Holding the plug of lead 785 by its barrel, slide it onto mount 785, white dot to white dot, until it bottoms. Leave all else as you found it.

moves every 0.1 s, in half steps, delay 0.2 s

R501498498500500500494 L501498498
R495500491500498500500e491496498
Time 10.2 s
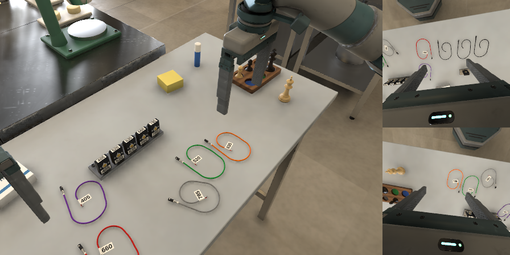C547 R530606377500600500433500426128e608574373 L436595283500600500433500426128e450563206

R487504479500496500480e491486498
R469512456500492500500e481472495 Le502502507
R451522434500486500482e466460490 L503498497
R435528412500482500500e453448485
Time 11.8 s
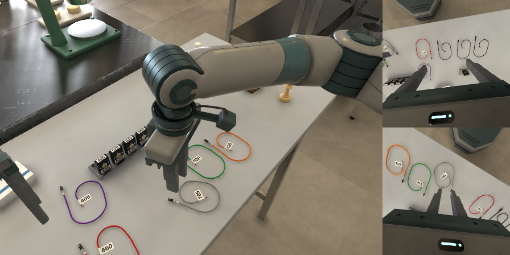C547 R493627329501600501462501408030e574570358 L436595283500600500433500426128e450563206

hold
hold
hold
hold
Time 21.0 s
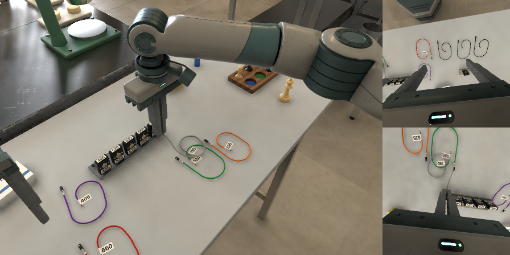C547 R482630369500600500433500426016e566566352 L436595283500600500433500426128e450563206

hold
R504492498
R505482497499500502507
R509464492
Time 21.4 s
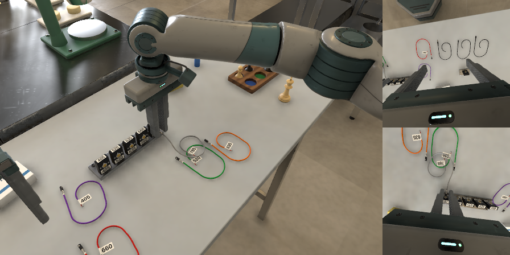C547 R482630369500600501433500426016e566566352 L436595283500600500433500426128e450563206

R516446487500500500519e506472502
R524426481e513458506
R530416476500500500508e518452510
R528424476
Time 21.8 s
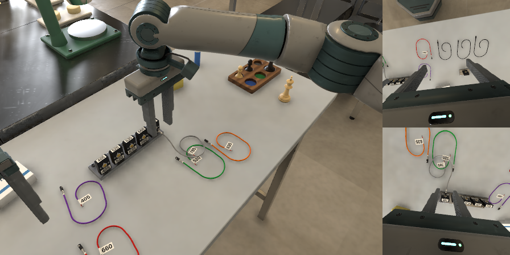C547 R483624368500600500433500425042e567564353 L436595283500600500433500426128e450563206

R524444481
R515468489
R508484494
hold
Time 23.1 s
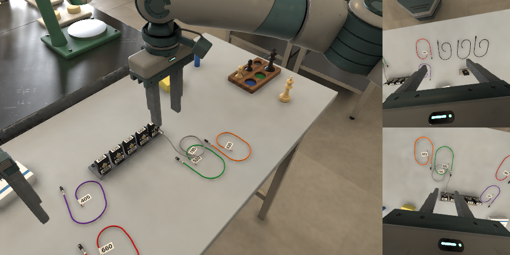C547 R487611364500600500433500425050e572555356 L436595283500600500433500426128e450563206

done
